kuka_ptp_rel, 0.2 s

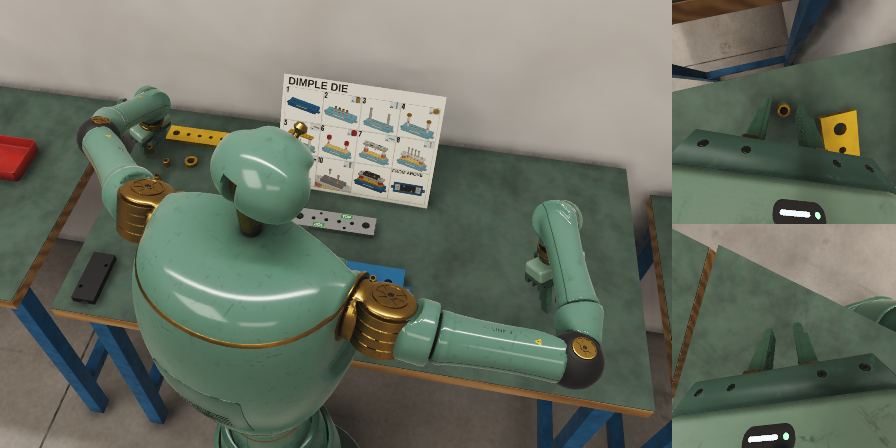R joints 71 77 -69 105 127 -138 23, 373 -492 194, -20 -28 -94, -82 57 0, 27. L joints 70 64 -94 53 94 -68 -80, 454 663 28, 4 34 -94, 99 -13 0, 34. Torso joints 391. Base. Camera -445 -415 1352, 54 28 -79, 47 -88 0

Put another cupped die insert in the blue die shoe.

L: PTP_REL {A1 0.02, A2 0.00, A3 0.02, A4 -0.03, A5 0.05, A6 -0.08, A7 -0.03}
L: GRIP(0.0)
